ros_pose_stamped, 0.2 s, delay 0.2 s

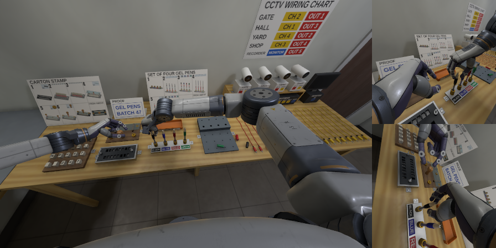R 540 118 137, 0 -1 -100, 59 81 -1, 21, tips 15 29 124, 24 65 125, 6 65 126, -10 40 66, -21 39 60. L 533 248 175, 3 -73 -68, -92 24 -30, 10, tips 15 -29 124, 15 -64 125, 7 -44 74, -10 -40 66, -21 -39 60. Base. Head -7 49. Camera 128 -10 655, 66 -8 -75, -12 -99 0
right_pose: {position: {x: 0.5401, y: 0.1175, z: 0.1365}, orientation: {x: 0.309, y: 0.951, z: -0.006, w: 0.004}}
right_gripper: {position: 0.0208}
right_thumb: {thumb_x: 0.0154, thumb_y: 0.0291, thumb_z: 0.1245}
right_index: {index_x: 0.0236, index_y: 0.0651, index_z: 0.1252}
right_middle: {middle_x: 0.0064, middle_y: 0.0647, middle_z: 0.1256}
right_ring: {ring_x: -0.0097, ring_y: 0.0405, ring_z: 0.0657}
right_little: {little_x: -0.0211, little_y: 0.0390, little_z: 0.0595}
left_pose: {position: {x: 0.5335, y: 0.2484, z: 0.1750}, orientation: {x: 0.513, y: -0.760, z: 0.340, w: 0.210}}
left_gripper: {position: 0.0100}
left_thumb: {thumb_x: 0.0152, thumb_y: -0.0290, thumb_z: 0.1240}
left_index: {index_x: 0.0154, index_y: -0.0643, index_z: 0.1249}
left_middle: {middle_x: 0.0065, middle_y: -0.0437, middle_z: 0.0741}
left_ring: {ring_x: -0.0099, ring_y: -0.0401, ring_z: 0.0660}
left_little: {little_x: -0.0210, little_y: -0.0390, little_z: 0.0595}
base: {forward: 0.0000, left: 0.0000, turn_left: 0.000}
head: {pan: -0.120, tilt: 0.849}

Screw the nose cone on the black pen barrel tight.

right_pose: {position: {x: 0.5422, y: 0.1180, z: 0.1375}, orientation: {x: 0.023, y: 1.000, z: -0.002, w: 0.002}}
right_gripper: {position: 0.0206}
right_thumb: {thumb_x: 0.0155, thumb_y: 0.0292, thumb_z: 0.1245}
right_index: {index_x: 0.0236, index_y: 0.0649, index_z: 0.1251}
right_middle: {middle_x: 0.0064, middle_y: 0.0652, middle_z: 0.1260}
right_ring: {ring_x: -0.0097, ring_y: 0.0405, ring_z: 0.0648}
right_little: {little_x: -0.0209, little_y: 0.0389, little_z: 0.0596}
left_pose: {position: {x: 0.5334, y: 0.2489, z: 0.1748}, orientation: {x: 0.513, y: -0.760, z: 0.340, w: 0.210}}
left_gripper: {position: 0.0102}
left_thumb: {thumb_x: 0.0152, thumb_y: -0.0285, thumb_z: 0.1240}
left_index: {index_x: 0.0153, index_y: -0.0644, index_z: 0.1248}
left_middle: {middle_x: 0.0064, middle_y: -0.0436, middle_z: 0.0734}
left_little: {little_x: -0.0207, little_y: -0.0390, little_z: 0.0596}
base: {forward: 0.0000, left: -0.0001, turn_left: 0.000}
